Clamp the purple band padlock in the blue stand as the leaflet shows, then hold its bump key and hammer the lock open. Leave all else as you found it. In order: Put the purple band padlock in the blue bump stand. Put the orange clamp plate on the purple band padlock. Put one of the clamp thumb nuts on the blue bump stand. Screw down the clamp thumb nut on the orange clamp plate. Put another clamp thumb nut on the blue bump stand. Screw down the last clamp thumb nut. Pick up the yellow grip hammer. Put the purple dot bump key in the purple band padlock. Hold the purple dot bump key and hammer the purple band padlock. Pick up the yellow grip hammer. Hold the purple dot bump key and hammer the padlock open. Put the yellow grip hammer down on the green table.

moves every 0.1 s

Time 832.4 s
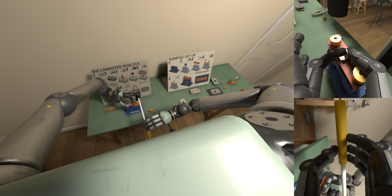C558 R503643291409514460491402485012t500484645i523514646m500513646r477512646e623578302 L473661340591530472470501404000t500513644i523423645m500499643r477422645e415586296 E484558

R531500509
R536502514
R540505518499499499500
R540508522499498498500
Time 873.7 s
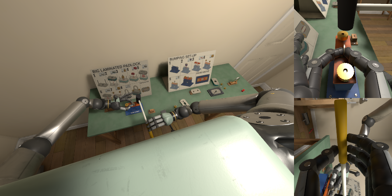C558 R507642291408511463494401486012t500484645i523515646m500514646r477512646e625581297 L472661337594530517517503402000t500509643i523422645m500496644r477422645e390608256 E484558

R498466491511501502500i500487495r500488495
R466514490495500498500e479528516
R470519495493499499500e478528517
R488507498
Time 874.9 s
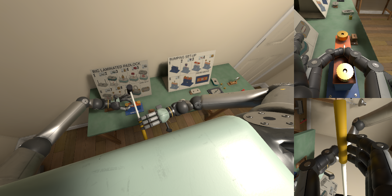C558 R494622290407512464501406466012t500484645i523514646m500514646r477513646e626575299 L472661337594530517517503402000t500509643i523422645m500496644r477422645e390608256 E484558

R494447501518500506500
R500521495494500498500
R503577497475500493500i500489496r500486494e478538513
R503596504468500491500
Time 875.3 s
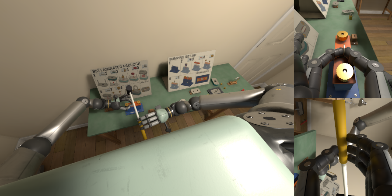C558 R494634290408511463497402478012t500484645i523514646m500514646r477513646e625577300 L472661338594530518517503402000t500509643i523422645m500496644r477422645e390608256 E484558

R501598508468500489500
R509563505480500492500
R526482502506500501500
R538427499524500507500i500494498m500489496r500481493
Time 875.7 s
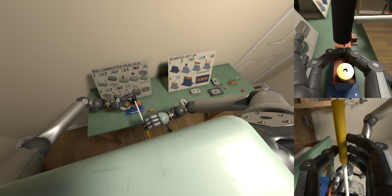C558 R502645293408510461493401491012t500484645i523514646m500514646r477513646e621585300 L473661337594530517517503402000t500509643i523422645m500496644r477422645e390608255 E484558

R510451493516500505500i500489496r500486494
R473504489499500500500i500487495r500489496
R467522493493500498500
R484510498
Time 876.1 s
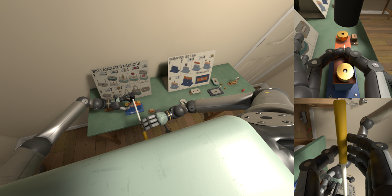C558 R495643290408511462494401488012t500484645i523514646m500514646r477513646e622583300 L473661337594530517517503402000t500509643i523422645m500496644r477422645e390608256 E484558

Re497500504
hold
hold
R505475496508500502500
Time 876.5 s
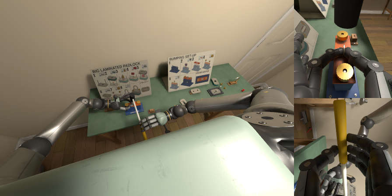C558 R495642290408511462494401487012t500484645i523514646m500514646r477513646e621583301 L472661338594530518517503402000t500509643i523422645m500496644r477422645e390608256 E484558

R508448493517499504500
R501421496527500507500
R492418499528500509500
R493476497508499503500
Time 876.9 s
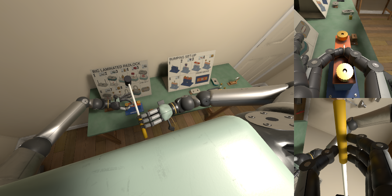C558 R495612289407515466503411454012t500484645i523514646m500514646r477514646e631567297 L472661338594530518517503402000t500509643i523422645m500496644r477422645e390608256 E484558

R499549495484499495500
R504588501471500492500i500489496r500486494e474543517
R506599507468500490500
R507595508470500489500
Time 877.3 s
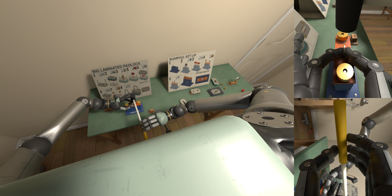C558 R497649290409511460490401495012t500484645i523514646m500514646r477513646e621583302 L472661337594530517517503402000t500509643i523422645m500496644r477422645e390608256 E484558

R519537504488500495500
R536464500512501503500
R531430497523501506500i500494497r500481492
R511434495521500506500i500488495r500488495
